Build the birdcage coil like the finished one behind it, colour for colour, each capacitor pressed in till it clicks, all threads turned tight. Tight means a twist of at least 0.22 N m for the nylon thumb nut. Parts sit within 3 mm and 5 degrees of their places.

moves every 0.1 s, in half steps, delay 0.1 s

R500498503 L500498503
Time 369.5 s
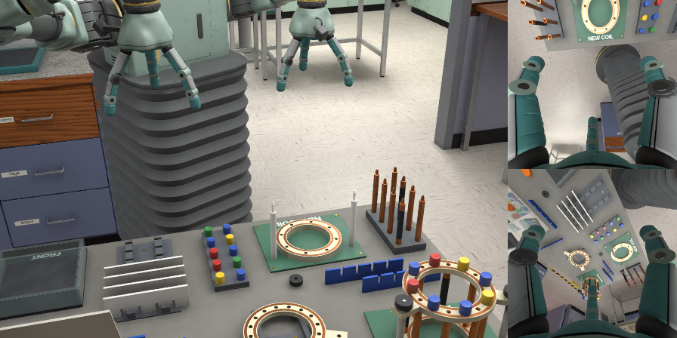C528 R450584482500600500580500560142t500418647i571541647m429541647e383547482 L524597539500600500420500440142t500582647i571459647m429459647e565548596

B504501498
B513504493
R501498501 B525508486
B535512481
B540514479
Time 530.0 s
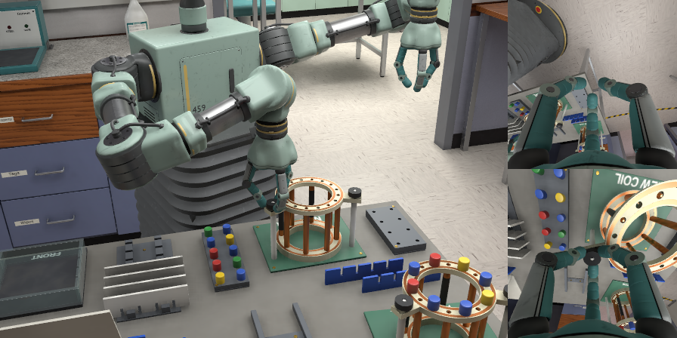C528 R502645492500600500599500485024t500480646i518508646m484511646e438606470 L591615573500600500591500541022t500519647i516490646m484491647e594586637

R499498501500432500500t500497500i502502500m497501500
R497498500500412500500t500496500i503502500m497501500
R496496502500410500500t500495500i504503500m495502500e496482499
R496480502500436500500t500497500i503503500
R496462502t500498500i502503500
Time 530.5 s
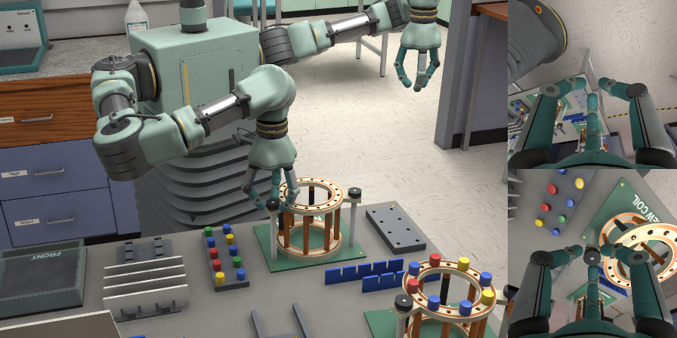C528 R501645492500600500591500541035t500474646i522511646m479513646e437602469 L591615573500600500591500541022t500519647i516490646m484491647e594586637

R497450500m498500500
R499452501
R499468501
hold
hold
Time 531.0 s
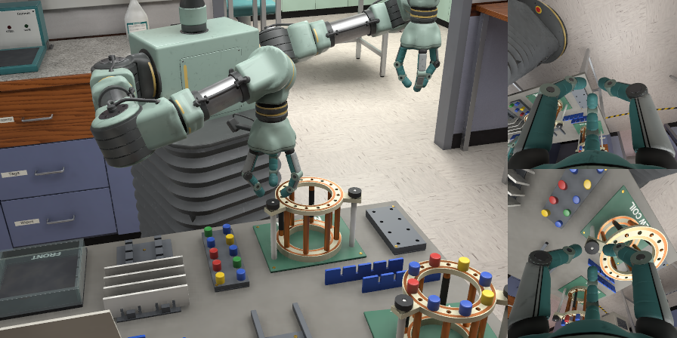C528 R502637492500600500590501544037t500473646i523513646m477513646e438596470 L591615574500600500591500541022t500519647i516490646m484491647e594586637

hold
R479502516500496500500t500503500i497498500m503498500
R458510532500490500500t500504500i496498500
R436524552501484499500i496498500m503498500
R424536563501480499500i497499499m502499499
R421556565500476500500t500508497i489494495m511493495
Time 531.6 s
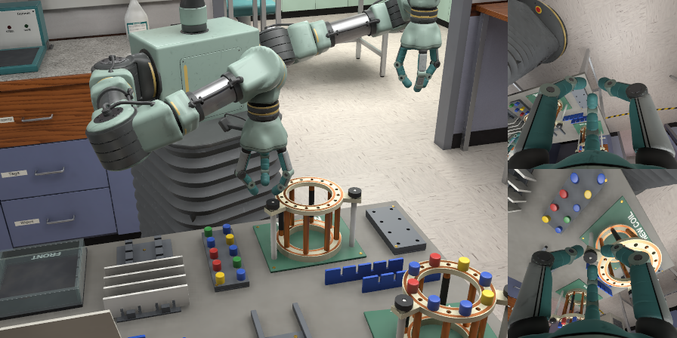C528 R495639498500600500587500550030t500477646i520511646m480512646e433600468 L591615574500600500591500541022t500519647i516490646m484491647e594586637

R425572561500476500500t500502499i497498499m503498499
R432584557500476500500t500507497i491494496m509495496
R436584552501478501500t500499501i501501501m498501501
R447570544501480501500t500504499i494497498m505497498
R458552532501484501500t500497502i504502503m497502503
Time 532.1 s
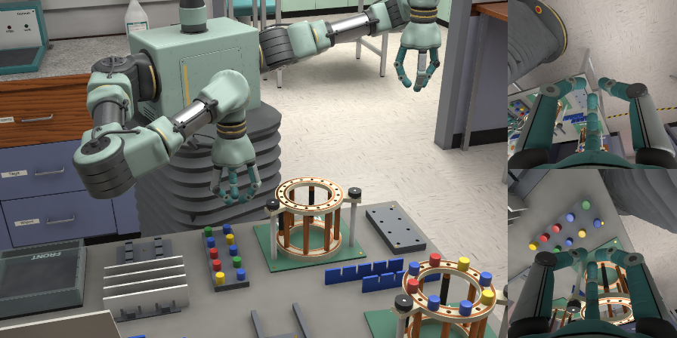C528 R479656512500600500576500565015t500482644i512507643m487507643e427614468 L591615573500600500591500541022t500519647i516490646m484491647e594586637

R476528519t500496502i507504503m495503503
R489510509i507504503
Rt500498501
Rm498501501
R497498500
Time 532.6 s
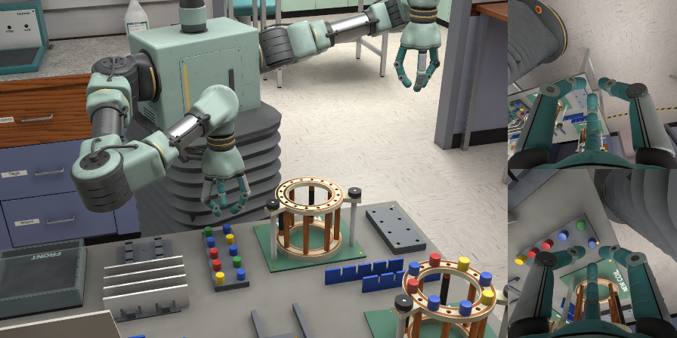C528 R476662515500600500573500569026t500479646i518510646m482510647e426617468 L591615573500600500591500541022t500519647i516490646m484491647e594586637

hold
hold
hold
R499500499
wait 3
R496514502
